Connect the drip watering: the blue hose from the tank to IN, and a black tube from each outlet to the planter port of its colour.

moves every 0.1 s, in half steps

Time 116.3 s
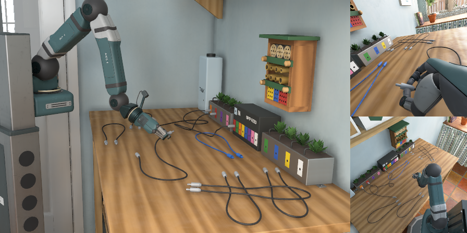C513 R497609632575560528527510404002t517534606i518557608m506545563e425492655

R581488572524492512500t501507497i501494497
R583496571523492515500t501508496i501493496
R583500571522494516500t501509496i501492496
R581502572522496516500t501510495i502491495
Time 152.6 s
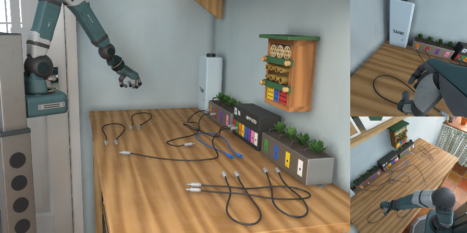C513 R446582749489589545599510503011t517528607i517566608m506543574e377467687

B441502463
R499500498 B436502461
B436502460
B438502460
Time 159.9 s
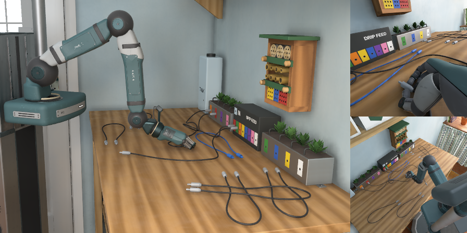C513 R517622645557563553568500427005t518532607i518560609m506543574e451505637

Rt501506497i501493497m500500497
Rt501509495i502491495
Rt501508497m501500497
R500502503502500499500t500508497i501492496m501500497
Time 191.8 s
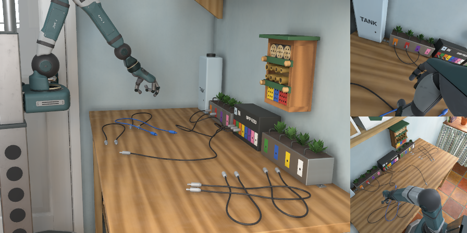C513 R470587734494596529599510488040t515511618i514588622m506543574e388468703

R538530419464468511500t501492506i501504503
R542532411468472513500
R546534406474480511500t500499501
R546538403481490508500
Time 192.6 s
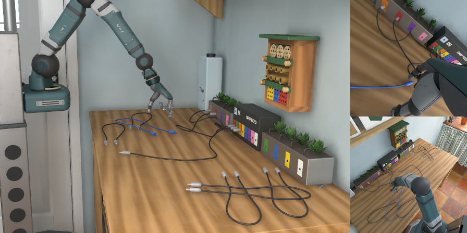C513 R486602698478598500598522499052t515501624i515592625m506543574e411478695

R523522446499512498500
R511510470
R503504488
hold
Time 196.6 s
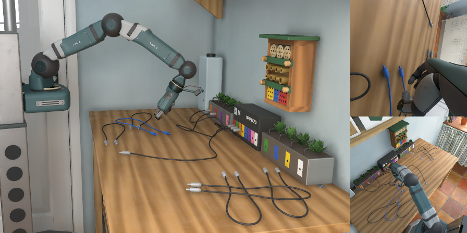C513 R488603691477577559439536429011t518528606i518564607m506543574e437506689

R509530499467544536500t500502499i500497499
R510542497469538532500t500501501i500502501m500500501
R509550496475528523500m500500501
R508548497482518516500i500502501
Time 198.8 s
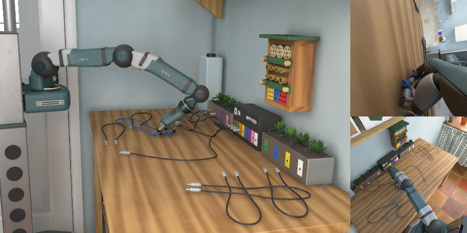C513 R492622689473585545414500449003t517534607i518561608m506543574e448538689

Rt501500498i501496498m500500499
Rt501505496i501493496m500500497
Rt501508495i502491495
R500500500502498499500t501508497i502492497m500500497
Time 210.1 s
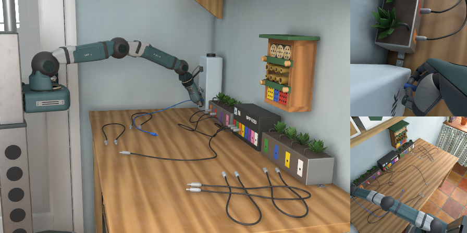C513 R539605801547548574507581442000t515538605i518559609m506546562e436532738

R499498498
hold
hold
R493498497t505524482
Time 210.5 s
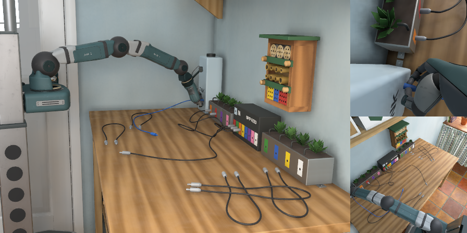C513 R539605801547548574508581443000t516538605i518559609m506546562e436532738

R487498495
R481496494
R478498494
hold
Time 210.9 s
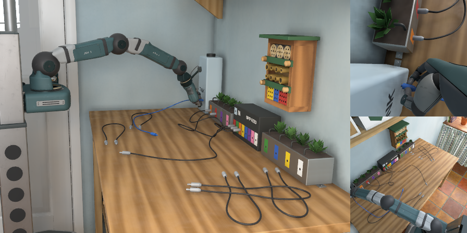C513 R537605801547548574508582443000t517537606i518558609m506546562e435527737

hold
R499500498i506475481
Rt504520485i505478484m500500499
Rt503517489i504481488m500500498
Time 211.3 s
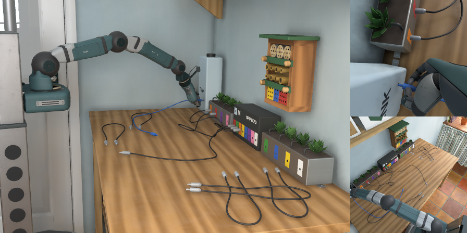C513 R535605800547548574508582443000t516537606i518558609m506546562e434526737

Rt502513492i503485491
R499498498497498502500t502512493i503486492m500499500
R499496498495496506500m500500501
R502496499
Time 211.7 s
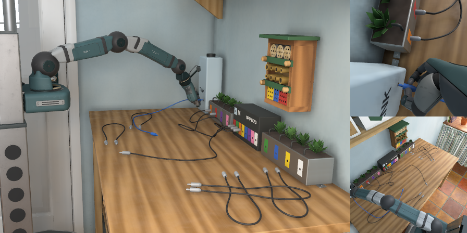C513 R535605800546549574508581442000t516537606i518558609m507545561e434527737

R507498500
R508498501
R510498503500500500500
Rt503515491i503484490m500500501
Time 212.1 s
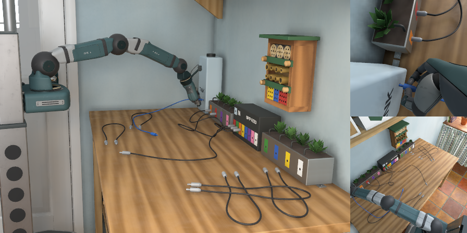C513 R536605800544551574507580440000t515537606i518558609m506546561e435529737

Rt504517489i504481488
R507496503t504520487i504479486
Rt505522484i504477483
Rt506524482i506475480
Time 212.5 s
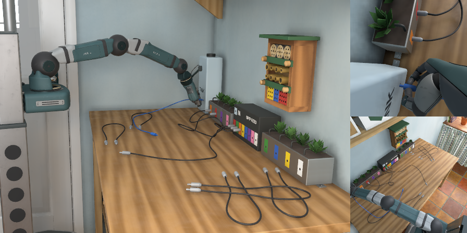C513 R536605800544551574506580440000t515537605i519559609m506546562e435530738

R503496500t506525481i506474479
R498496501
R494496499
R492496499
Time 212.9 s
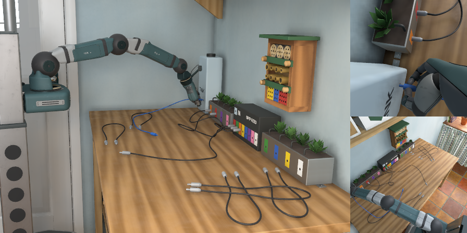C513 R536605800544551574507580441000t515537606i518558609m506546562e435528737

R492498499
R494502499t505522484i505477483
Rt504519487i504480487m500500498
Rt503515490i503484490
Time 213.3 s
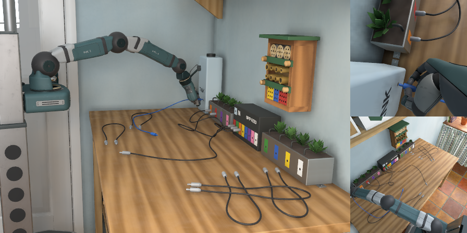C513 R535604800544551574507580441000t516537606i518558609m506546562e434527737

Rt503512492i503486492m500500499
hold
hold
hold
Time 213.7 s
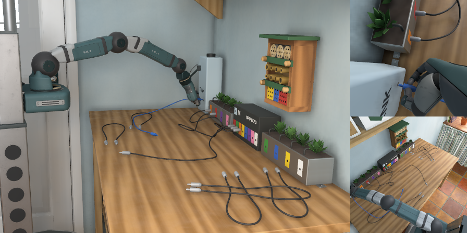C513 R535604800544551574507580441000t516536606i518558609m506546561e434527737

Rt502513492i503487492m500500501
hold
hold
hold
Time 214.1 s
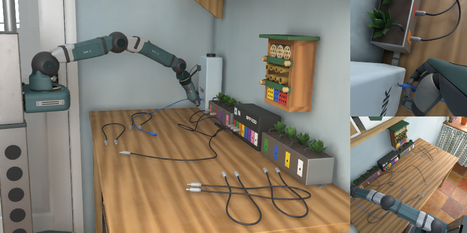C513 R535604800544551574507580441000t516536605i518558609m506546562e434527737

hold
hold
R499502498509504489500
R500504497518508480500
R503502498516508484500
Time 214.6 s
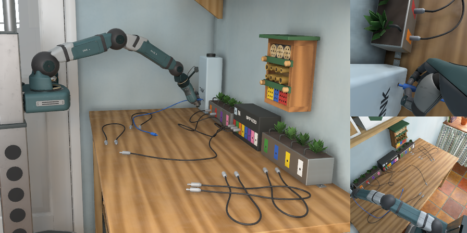C513 R535604800551541576512584447000t516536605i518558609m506546562e433523737

R507500500
R510500503
R510498503
Rt503514492i503486492m500499501
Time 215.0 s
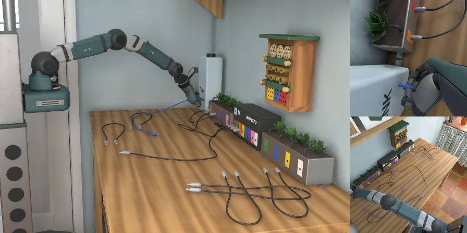C513 R536604800552540576512584447000t515537605i518558609m506546562e433523737

Rt503517490i503483490
Rt504519488i504481488
Rt505521486i505479486
Rt505523483i504477483
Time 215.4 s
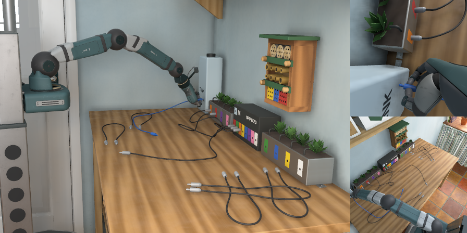C513 R536604800552539576512584448000t515537605i519558609m506545563e434523737

R501498502t506525481i506475481
R498500501
R494500499
R490500497
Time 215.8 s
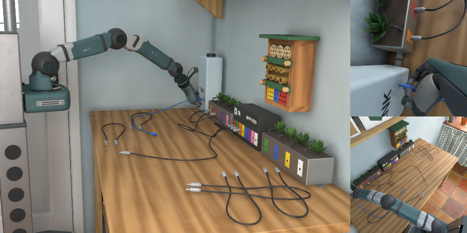C513 R536604800552539576512584448000t515537605i518558609m506545563e433522737

R492500499t505523482i506476482
Rt504520486i504479486m500501499
Rt504517489i504482489m500501498
Rt503513492i503486492
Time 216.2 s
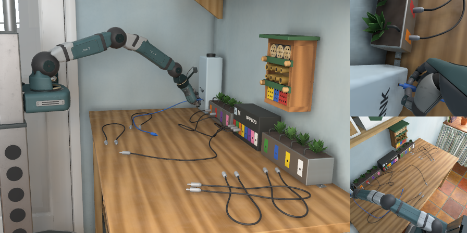C513 R535604800552539576512584448000t516537605i518558609m506546561e433521737

Ri502487493
Rm500500501
hold
hold
R503500500484492516500
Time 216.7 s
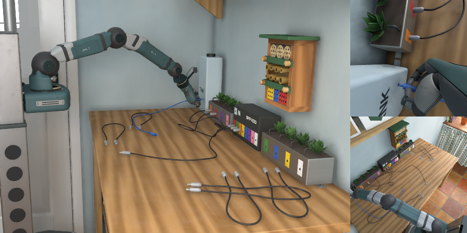C513 R535604800552539576512584448000t516537605i518558609m506546562e433521737

R504500502473484527500
R506500501479486522500t503514491i503486492
R507500500t502513492i502487493
R508496501498500501500
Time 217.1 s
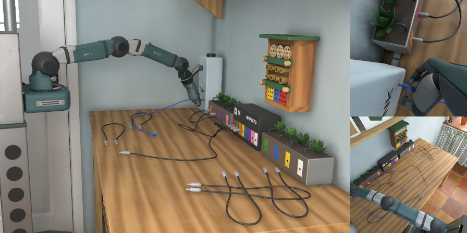C513 R536605800540556573506578437000t516537605i518558609m506546562e436532738

R510496503
Rt503514491i503486492
Rt504517489i504483489
Rt504519487i504480487
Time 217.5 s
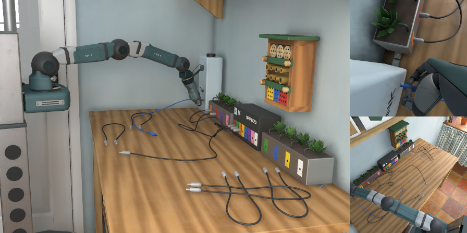C513 R536605800540556573505578437000t515537605i518558609m506546562e436535738

Rt505521485i505478485
Rt505524482i506476482
R508494504503502498500t506525481i506474481
R512492506505504497500
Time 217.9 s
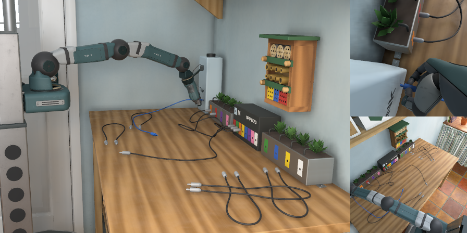C513 R536605801540556573505578437000t515537605i518559609m506546562e436535738

R519490509508508494500t506525481i506474480
R523488511510508493500
R523486511508508494500t507523483i507473478
R520486510508506494500
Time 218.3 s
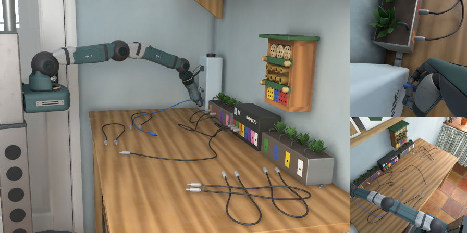C513 R538605802545552573503580441000t514539604i518560610m506546562e436537738

R519486509505504494500
hold
R512486506
hold
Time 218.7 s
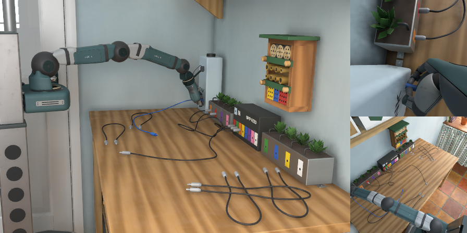C513 R540605802547550573503581442000t515539604i518560609m506546562e436537738

hold
R508490504
R501494502
R497496500
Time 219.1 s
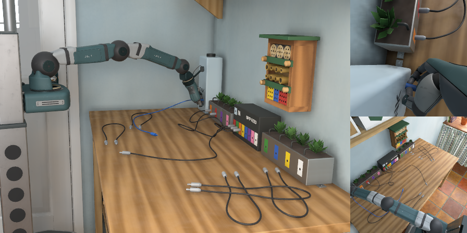C513 R540605802548549573503582442000t515539604i518560609m506546562e436535738

R494498499
hold
hold
R497498500
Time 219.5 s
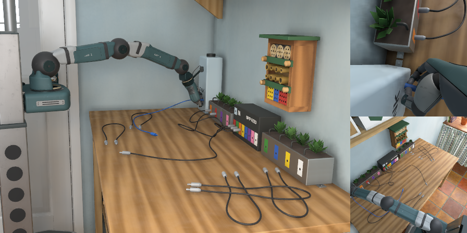C513 R539605802548549573504582443000t517538605i518559609m506546562e436534738

hold
Rt504519487i505478485
Rt501507496i502492496
Rt500499500i500501500
Rt500497500i500503500
Rt500495500i499505499
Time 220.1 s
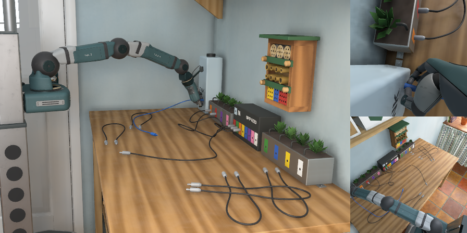C513 R539605802548549573504582443002t517537605i518561610m506546562e436533738

Rt499482500i498515498m500499505
Rt498479503i497522498m500499506
Rt499483503i498517500m500498508
Ri499506501m500499507
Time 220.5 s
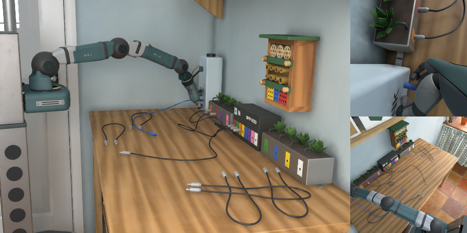C513 R539605802548549573504582443027t515520607i516578608m506545567e436533738

Ri500499501m500499506
R500500500500500500500m500499505
Rm500500504
Ri500499500m499501504
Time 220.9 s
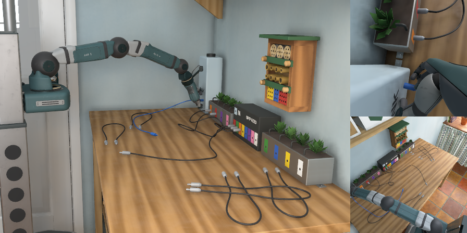C513 R539604801548549573504582443032t516515609i516580609m506543573e436533738

Rm499501504
R500502500m499502504
R494496492
R484490482500502500500
R471482477m501500500
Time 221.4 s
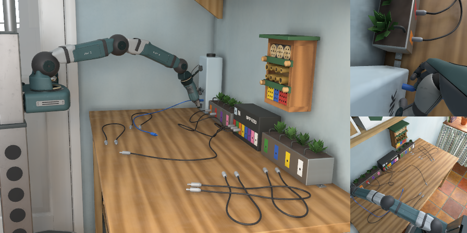C513 R537604800548549573504582443032t516515609i516579609m505544577e435528737

R458478476500500500500m501499498
R444478481500498500500
R437480484
R438482486500498500500
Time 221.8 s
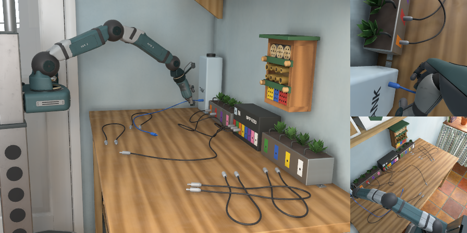C513 R526599795548548574505582443032t516515609i516579609m506544575e429511735

R450484489498496501500
R471492494
hold
hold
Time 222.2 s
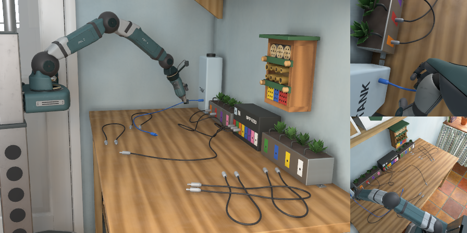C513 R519597794546549574506582443032t516515609i516579609m506543575e425504733

hold
R491500477497502507500t501504498i501494499
R482502451491504514500t502511498i502488499
R473504428488506521500
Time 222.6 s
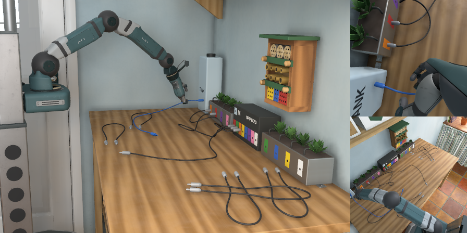C513 R518598791546551573502581441029t516516608i516577609m506543575e425502732

R468506415484508526500t501511499i500494499
R465506407484510529500t500506499i500497499
R464506402483510532500t499501498i501494497m500500498
R462508399485510533500t500496500i501497500m500500499
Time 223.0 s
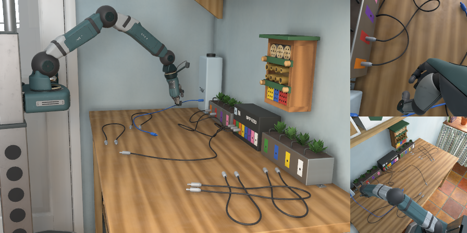C513 R510600770538568562482572433012t517528606i517567607m506543574e424498725

R462508399485510533500t500499500
R462508399486512535500t501502501m500500501
R463508401487512534500
R462508399487514534500t501509497i501490496m500500499
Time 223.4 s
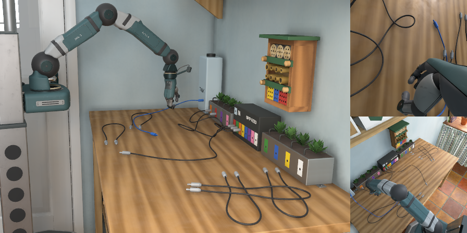C513 R502602749525582552461558428011t517528606i518565608m506543574e426496718

R462508399488514535500t500501500i499500500m499500500
R463508401491514536500
R463510401491516536500i499505502m500500501
R462510402492518537500
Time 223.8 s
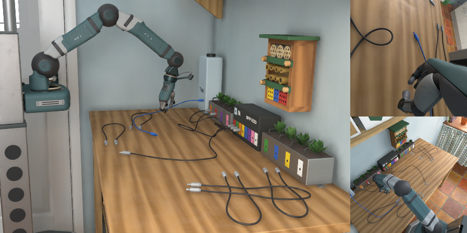C513 R493604728509589545441541430009t517530606i518564608m506543574e429497710

R462510402494518536500
R463510404496518535500
R464510405497520534500
R466514411499520533500
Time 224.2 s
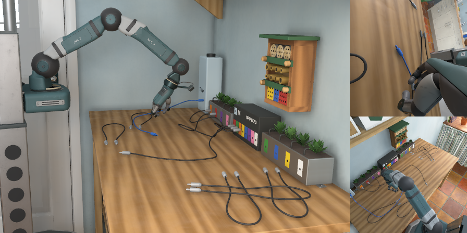C513 R485605707492590542424522439010t517529606i518565608m506543574e434502700

R468518417501518532500
R471526429501516529500
R476530439500514524500
R481532450501512519500
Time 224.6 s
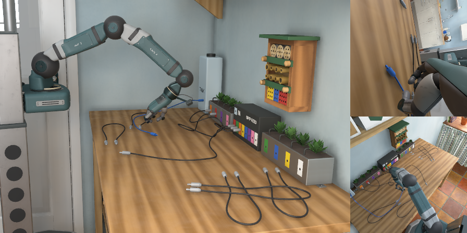C513 R478610691479587545414506449010t517529606i518565608m506543574e439510690

R485528462501510514500
R492518481501506509500
hold
R500500503
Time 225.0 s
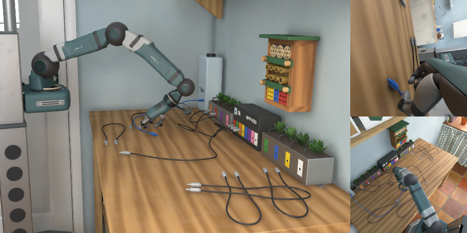C513 R476614685475585547412500453010t517529606i518565608m506543574e441515686

hold
R502502499
R506518495
R513534491500502500500
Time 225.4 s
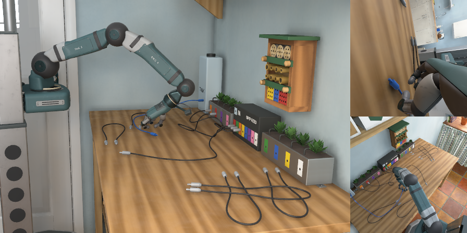C513 R477615685475585547412500453010t517529606i518565608m506543574e442517686

R511538492
R506534495
R502520499
hold
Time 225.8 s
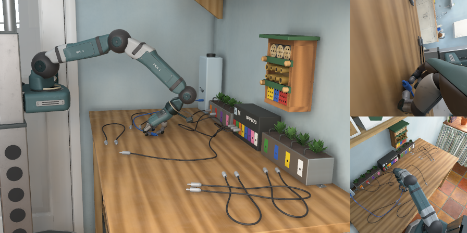C513 R478622684475585547411500454010t517529606i518565608m506543574e444523685

hold
Rt500505500i500495500
hold
hold
R500502500i500495500
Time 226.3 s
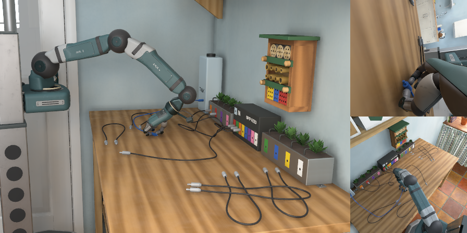C513 R478622684476585547411500454005t517533607i518561608m506543574e444523685

Ri500495500
Rt500498499i500499499
Rt501503497i501496497m500500498
Rt501507495i501493495m500500497
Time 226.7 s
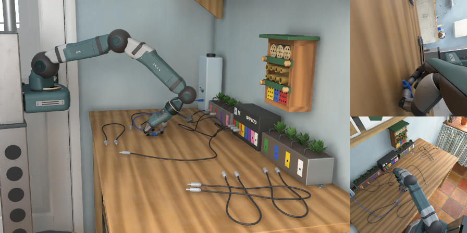C513 R478622684476585547411500454004t517533606i518559607m506543574e444523685

R500500500502498499500t501509496i501492496
R500494500507492490500t500506498i501494498m500500497
R499490498515484480500t500503500i501496499m500500497
R499484498521476470500m500500497
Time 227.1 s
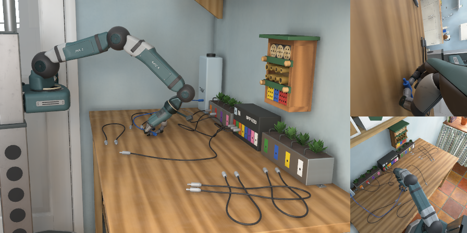C513 R478621684479584550414509449002t518534605i518558607m507543570e442518685

R500482497523470464500m500500497
R502480496522464459500t500504498i500495497m500500497
R502482496521460458500i500496498m500500497
R503484498518456457500i501495497m500500497
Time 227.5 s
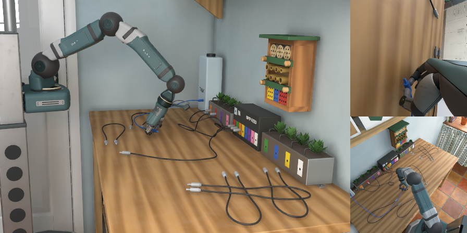C513 R479618684487580558432536436002t518534606i518558607m507544567e435504684

R503486498514454458500t500506498i501494497m500500497
R505490497511454457500t501507497i502492496m500501498
R505494497507454458500t501508496m500501498
R506496498504452460500t501509496i502490495
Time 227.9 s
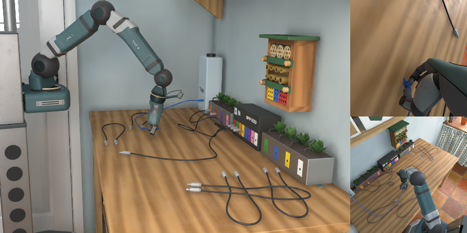C513 R480615683491577563476560423002t518534606i519558608m507544564e427493684

R506498498499450461500m500501499
R505502497496450461500t500510495i501489494
R505504497492450461500
R505506497489450464500
